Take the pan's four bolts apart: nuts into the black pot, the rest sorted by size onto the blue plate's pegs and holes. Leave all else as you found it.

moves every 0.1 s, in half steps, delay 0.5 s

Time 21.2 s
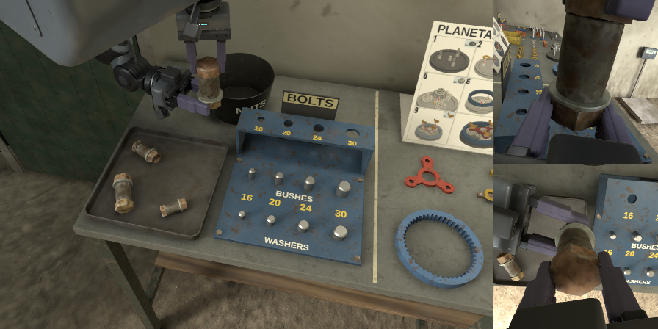C551 R483633418500600499600500505046e546538395 L485655417589500454454500411044e381588433

R501492502503412501500e493468511
R500492500500394500500e490460514
R501490502500392500500e490464512 L500498500
R501490502500392500500e488460513
R501492502500394500500e494476507
R500492500500394500500e497488503
R500492500500394500500e500496500
R501492502498394501500e500498500
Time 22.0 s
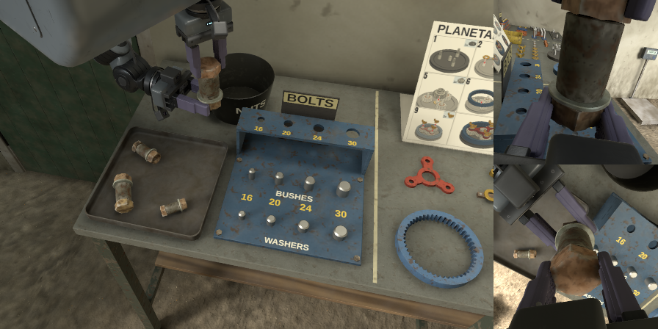C551 R483633418500600500578500563046e545534396 L485655417589500455455499411044e380588432

R501492502498394501500e500500500
R500494500498394501500e497492503
R500492500500394500500e500498500
R500492500500394500500e498496501
R502492499497394499500e498498501
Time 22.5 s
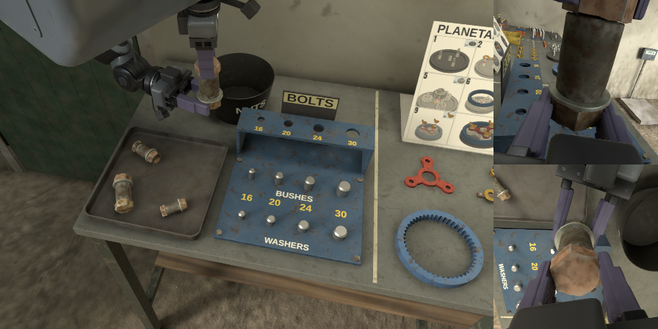C551 R483633419500600501488499599046e544529398 L485655417589500454454499411044e380588433

R502494499497394499500e498498501
R502494499497394499500e498500501
R503492501499392498500
R503492501499394498500e493492505
R501492502499394498500e496500501
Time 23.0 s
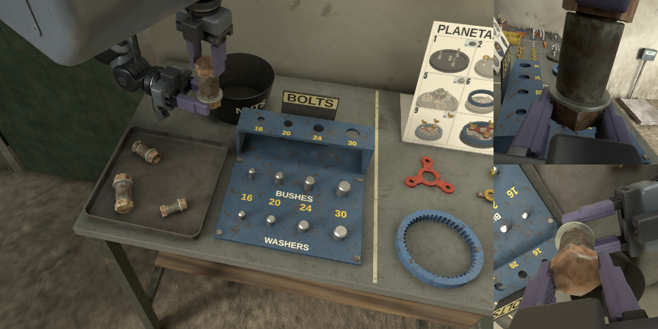C551 R483633419500600501410499544046e544529398 L485655417589499455455499411044e381588433

R500494500499394498500e496500501
R502494499499394498500e496502501
R503494501499394498500
R503492501499394498500e491492505
R501492502501392497500e494500502
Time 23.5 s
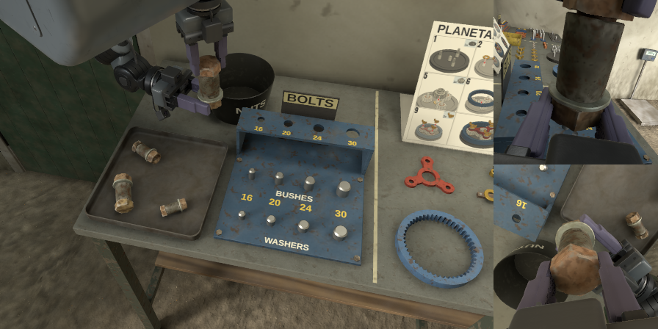C551 R483633419499600500415499447046e545528398 L486655417589499455455500411044e381588433

R500494500501392497500e494500502
R503500501501402497518e491492505
R503500501499438498500
hold
hold
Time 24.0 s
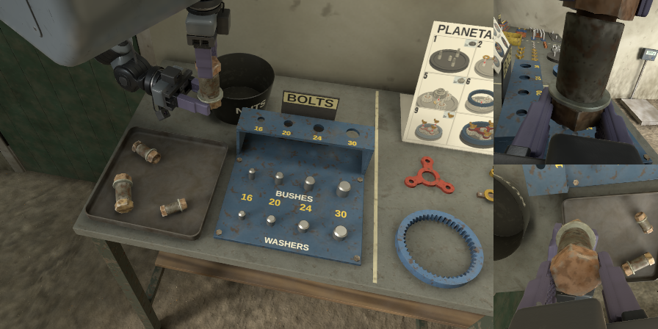C551 R483633419499600500499500400046e545528398 L486655417589499455455500411044e381588433

R503498501501500497500
hold
hold
hold
R500500500500546500500
